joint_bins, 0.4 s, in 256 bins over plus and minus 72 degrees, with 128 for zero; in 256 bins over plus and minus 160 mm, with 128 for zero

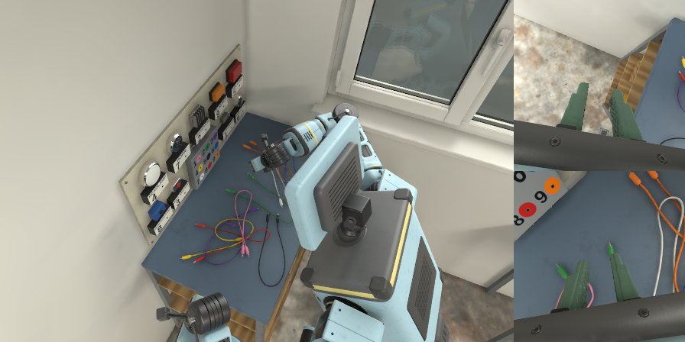R joints 144 52 -105 118 65 -86 98, 570 -283 134, 54 -25 -80, -49 -87 -7, 28. L joints 129 72 -50 114 90 -116 48, 450 416 293, 41 9 -91, 18 -98 -1, 28. Torso joints 311. Base. Camera 177 586 1279, 25 -57 -78, -91 -42 1

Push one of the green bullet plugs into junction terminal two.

116 128 114 130 97 135 137 64 128 128 128 128 128 128 128 65 128 128 128 128
